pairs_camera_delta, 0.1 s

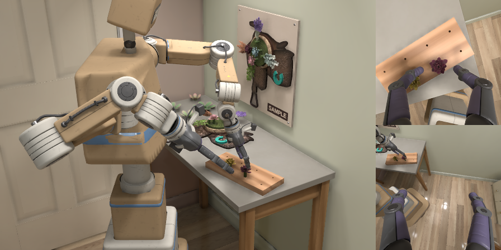R 57 83 1185, 57 48 67, 58 34 -74, 126, tips 0 -74 146, 0 74 147. L 219 137 1803, 33 82 46, 23 40 -89, 62, tips 0 40 146, 0 -39 147. Base. Camera 983, -3 -91 -42

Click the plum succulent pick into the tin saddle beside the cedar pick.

R: position x=+0 y=+0 z=+0 rotation rx=-0.1 ry=+0.0 rz=-0.1 | L: position x=+1 y=+6 z=+3 rotation rx=+0.1 ry=+0.0 rz=-0.1 grip=+1 thumb thumb_x=+0 thumb_y=+0 thumb_z=+0 index index_x=+0 index_y=+1 index_z=+0 | base forward=+0 left=+0 turn_left=+0.0
